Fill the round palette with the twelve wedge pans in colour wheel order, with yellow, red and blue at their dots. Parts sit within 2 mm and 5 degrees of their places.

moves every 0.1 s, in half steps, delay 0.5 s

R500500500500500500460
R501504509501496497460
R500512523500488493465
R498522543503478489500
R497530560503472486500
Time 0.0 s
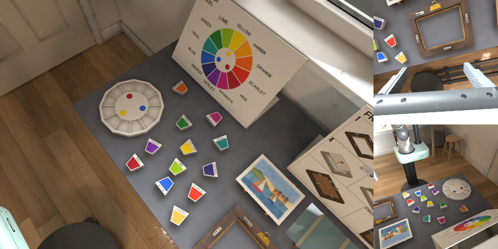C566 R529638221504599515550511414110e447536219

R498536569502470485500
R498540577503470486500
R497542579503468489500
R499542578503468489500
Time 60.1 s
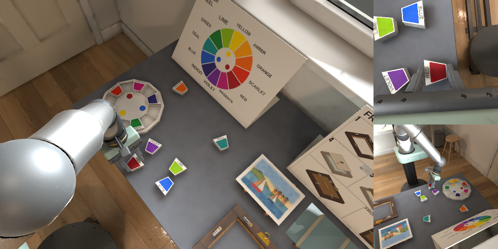C566 R466687299526591468424499435043e460563260

R486484588503462498500e490512530
R484492599503462498500e493524537
R483496602503462498500e490528541
R484498604503462498500
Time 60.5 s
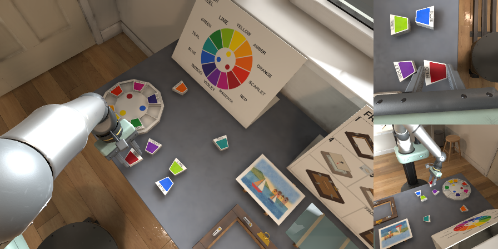C566 R465678304532591475437501423043e455558259

R482500605504462500500
R482502605504462500500
R484504604506460499500
R484508604506460499500e493540537
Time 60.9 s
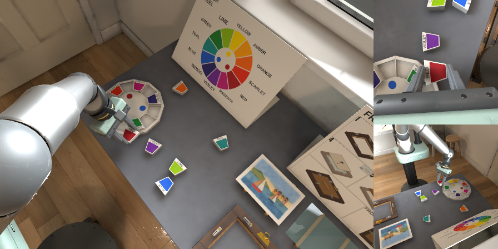C566 R462676325539591487462503408043e453562267

R484510599504462500500e494546536
R485512594504462500500
R487514578506464501500
R491512557506472501500
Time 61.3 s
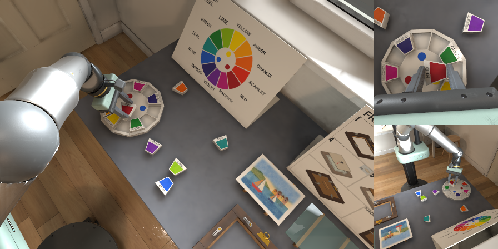C566 R458676349541591502491506401043e450569276

R496508535503482501500
R498504515
hold
hold
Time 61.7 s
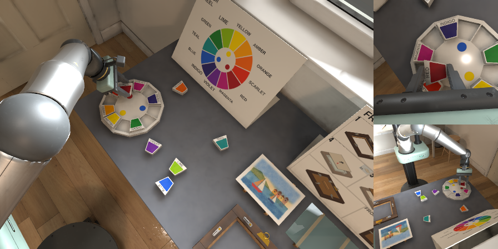C566 R454679369538591516519509402043e448579284

hold
hold
R502510499500498500500
R502520499
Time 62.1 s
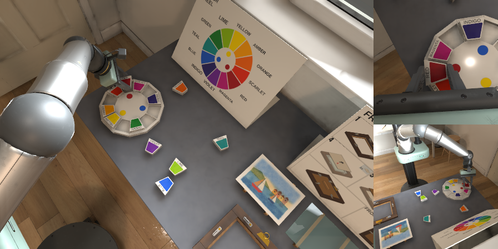C566 R453680374537591520527510404043e448581285

R500520500
R500514500503500501500
R501508497
R501504494500500500500
R502504499494500499500
R501506502489500497500
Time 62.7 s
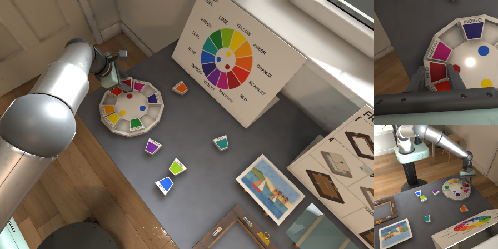C566 R454682373537591520528510404043e448582285

R500506500486500497500
R500506500488500496500
R500504500493500497500
hold
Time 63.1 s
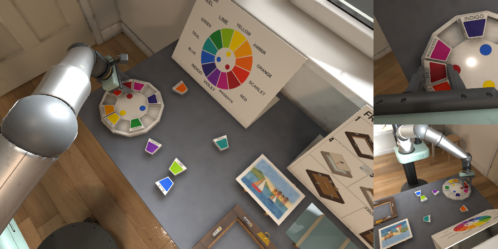C566 R454684373536591521528511405043e448583285

hold
R500502500498500501515
hold
hold
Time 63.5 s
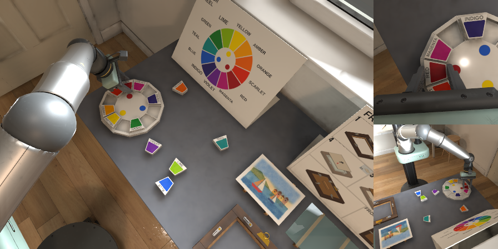C566 R454685373539591512528501404043e446586289

hold
R500492500502500499500
R500478500503498498500
R509468495507498500500e515476479
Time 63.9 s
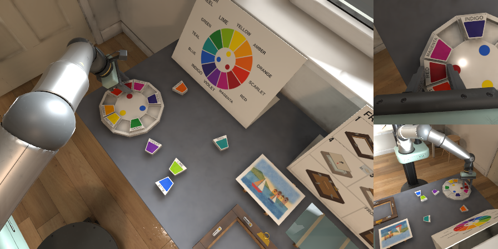C566 R454686373539592511528500404058e446587289

R520466487510498501500
R541470475513496502500
R560476461515494502500
R579484449515496502500e550462429
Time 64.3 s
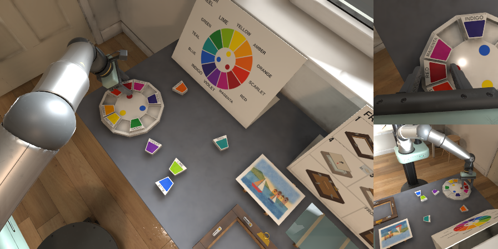C566 R454684373539591512528501404058e446585288

R586488445515496502500e553472425
R588492444514494503500e551478422
R590494440515494505500
R591496442509494506500
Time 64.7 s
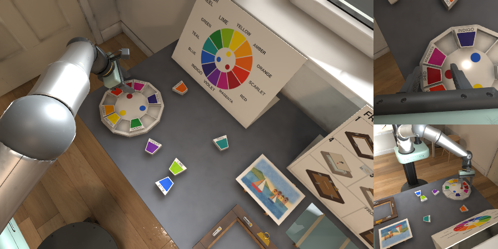C566 R458678370538590519531507405058e450579282

R591500442498494508500
R589504443492494510500e546524437
R590506440486498508500e544534445
R590506440484500508500
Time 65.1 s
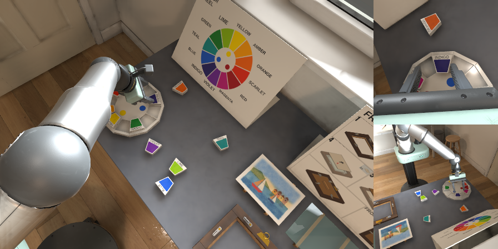C566 R480675357535588533534521408058e464571261

R588508444485498507500
R589510443484498505500
R591512442484500505500
R588516444484500505500e522548486
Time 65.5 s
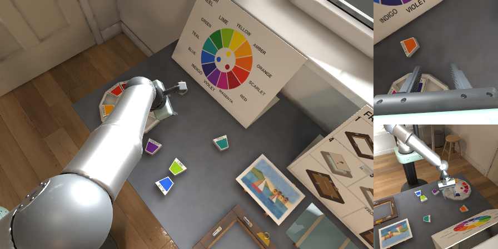C566 R500675343528590532537521409058e473575247

R582520447483500503500e518550496
R567520456483500503500
R548516468488500503500
R531512481492500502500
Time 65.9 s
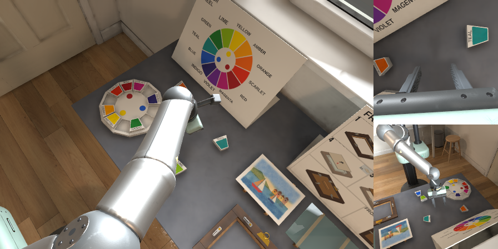C566 R520677331523595521537511408058e479583241

hold
R502502499499502498500
hold
hold
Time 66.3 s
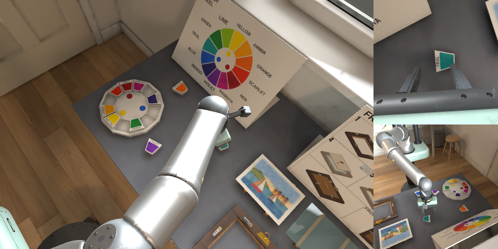C566 R536681320520598510536502407058e482593242

R500510500
R500522500
R500524500
R500518500
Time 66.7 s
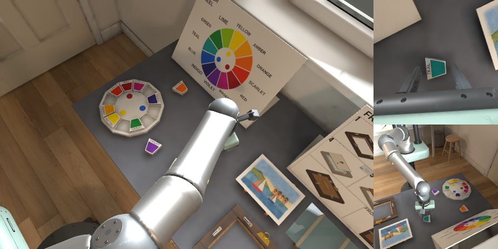C566 R539682318520598507536500407058e482594242

R500512500
R500508500
hold
hold
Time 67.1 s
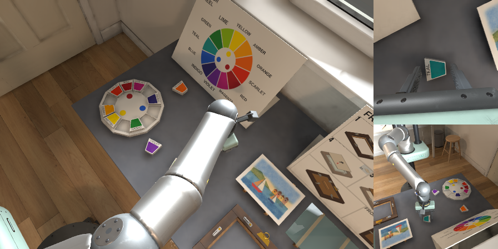C566 R539685318520598507536500407058e482595243

R500500500500500500460
R500500500500500500460
R500500500500500500460
R500498500500500500490
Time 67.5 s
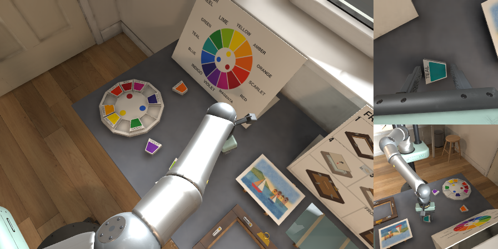C566 R539688318520598507536499407058e483597243

R500496500500500500490
R500480500500504500490
R498464501500510500500
R494458501503520501500
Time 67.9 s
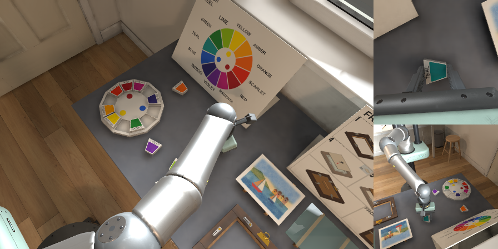C566 R539688318520598507536499407043e483597243

R489462505503528501500
R480472505500534500500e491478508
R475480509500536500500e490480513
R470488509501536502500
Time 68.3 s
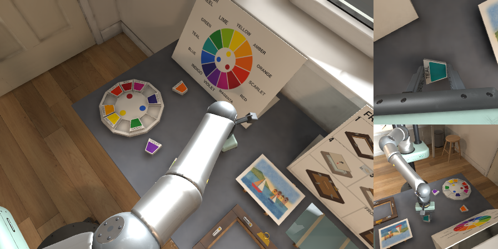C566 R539684318520598506532500405043e482594243

R467492511501536502500
R465498512500538500500
R466500509500538500500
R466500509502536499500
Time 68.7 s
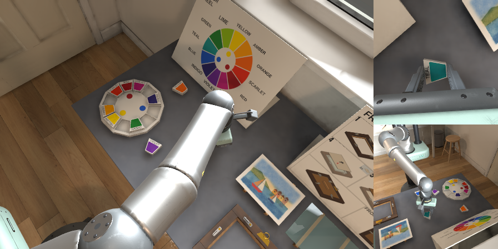C566 R535677319521598503508501400043e480588245

R466500509502536499500
R465498512500536500500
R467500511500536500500e490496518
R467500511502538499500
